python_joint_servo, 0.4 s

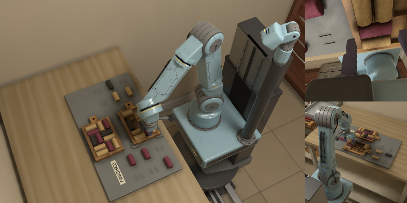R joints 16 5 28 129 -18 55 0, 384 61 66, 0 -1 -100, 1 -100 1, 57. Torso joints 379. Camera 703 745 1408, -25 -50 -83, -90 43 0
arm.servo_j([0.277, 0.083, 0.496, 2.253, -0.318, 0.953, 0.003])
arm.gripper.move(0.057)
torso.move(0.379)

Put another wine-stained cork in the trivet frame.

arm.servo_j([0.122, 0.194, 0.552, 2.073, -0.425, 1.064, 0.210])
